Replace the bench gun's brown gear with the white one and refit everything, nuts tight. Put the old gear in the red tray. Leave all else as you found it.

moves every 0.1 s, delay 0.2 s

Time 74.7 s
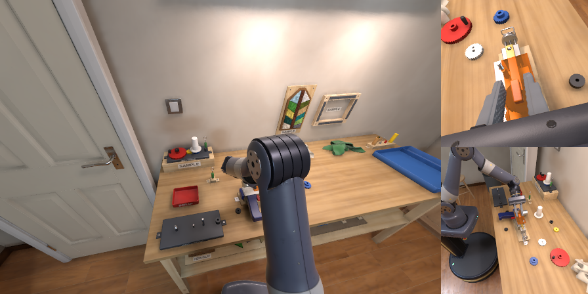C537 R558649371578561514518499402026e527553306

hold
R500499499501500500474
hold
R501499499
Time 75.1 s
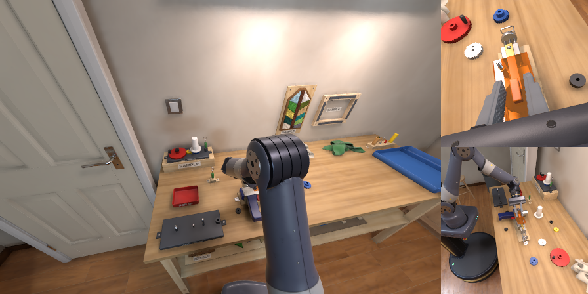C537 R558649371578561514518500402024e527553306

hold
hold
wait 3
R500494499
R501488499
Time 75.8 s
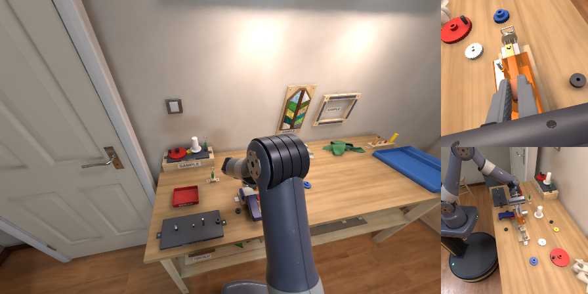C537 R558649371578561514518500402011e527553306

R505484497500498500500
R511484494500497500500
R526487487499497500500
R537492482500496500500
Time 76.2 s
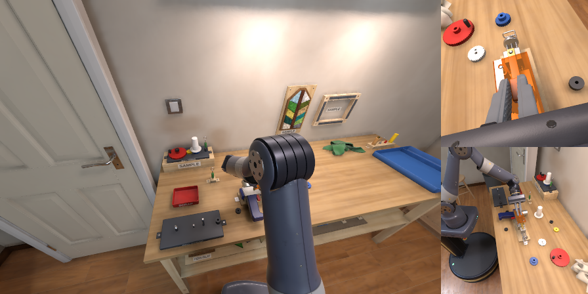C537 R559644371578561516520500402011e529550301

R543496478500496500500
R544500477500496500500
R543507478500495500500
R540516480500494500500
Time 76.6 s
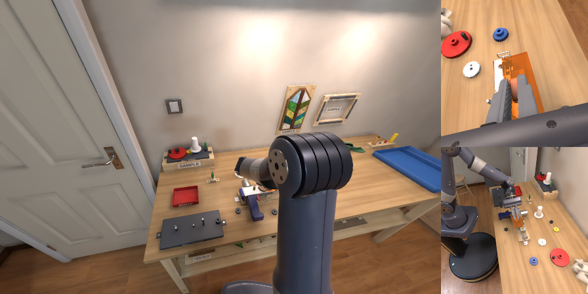C537 R575641363576561520526500403011e538544292

R532530485500494500500
R521540490500494500500
R511543494500495499500
R506540497501496499500
